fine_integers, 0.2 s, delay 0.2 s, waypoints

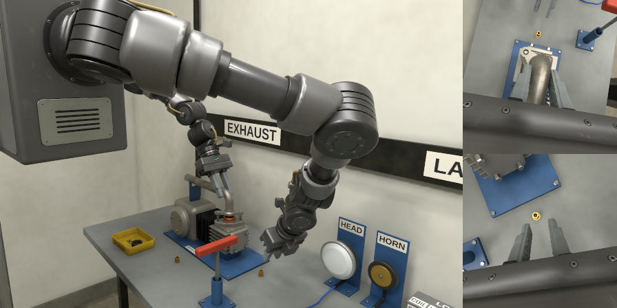R 515 -238 82, 19 51 -84, 95 -33 1, 27. L 527 -38 214, -6 -57 -82, -99 11 0, 27. Camera -176 -733 561, 71 67 -22, 69 -72 1
51524,-23755,8168,-22319,-15966,-6658,2656,52676,-3840,21372,17558,-19639,5535,2668

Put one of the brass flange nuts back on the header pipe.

51411,-22205,5168,-20362,-17982,-5833,2656,52658,-3893,20972,17575,-19648,5484,0
